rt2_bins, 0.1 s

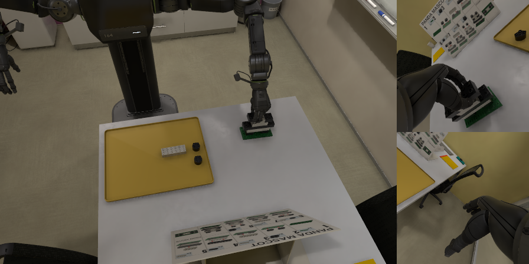R 409 -352 1058, 0 0 -100, 100 0 0, 81, tips 13 -10 103, 18 89 104, 3 90 105, -11 90 102, -24 88 86. L 563 456 865, 0 -1 -100, -100 2 0, 27, tips 12 -19 104, 20 -58 105, 6 -58 105, -8 -36 47, -18 -35 43. Base. Camera 1183 98 1709, -57 12 -81, 20 98 1

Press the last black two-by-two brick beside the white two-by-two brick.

0 128 128 128 128 128 128 0 128 128 128 128 128 128 128 128 128 128 128 128 128 128 128 128 128 126 128 128 128 217 128 128 128 128 128 128 128 128 128 128 128 128 128 128 128 128 128 128
